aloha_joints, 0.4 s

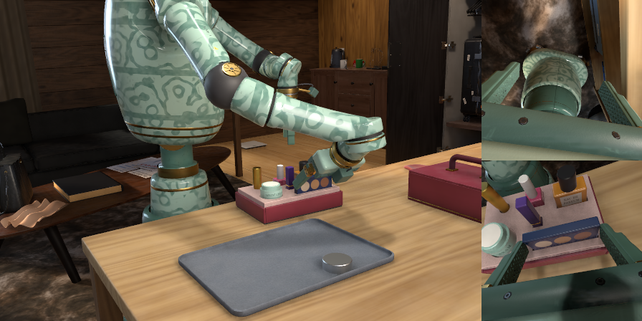R joints 30 45 -33 60 140 -121 -80, 370 -339 78, -33 70 -63, 91 42 -1, 99. L joints 58 18 -86 104 90 -112 121, 347 23 114, 0 0 -100, 0 -100 0, 110. Torso joints 372. Base. Camera 184 -1395 394, 1 97 -24, 100 -2 -5
[1.007, 0.307, -1.494, 1.822, 1.567, -1.948, 2.116, 1.00, 0.524, 0.792, -0.573, 1.044, 2.439, -2.104, -1.388, 0.90, 0.372, 0.000, 0.000, 0.000]

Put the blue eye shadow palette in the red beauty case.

[1.007, 0.307, -1.494, 1.821, 1.567, -1.948, 2.116, 1.00, 0.531, 0.778, -0.575, 1.018, 2.427, -2.105, -1.400, 1.00, 0.372, 0.000, 0.000, 0.000]
